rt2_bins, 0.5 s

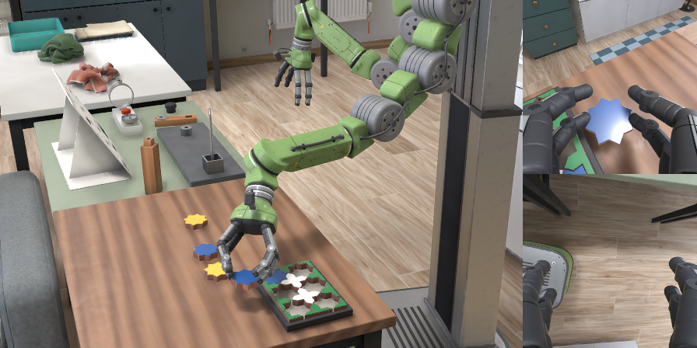R 334 -381 129, 19 -8 -98, 27 -95 13, 126, tips 18 -74 147, 18 74 147, -18 74 147, -18 -74 147. L 608 585 85, 30 74 -60, 93 -37 0, 38, tips 18 27 146, 18 -27 146, -18 -29 147, -18 30 147. Base. Camera 729 1825 852, -12 -90 -41, -99 14 -3

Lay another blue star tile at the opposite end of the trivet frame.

0 128 128 128 128 128 128 0 128 128 128 128 128 128 128 128 128 128 128 128 66 169 119 127 128 162 177 128 128 128 128 128 128 128 130 128 128 125 127 128 128 128
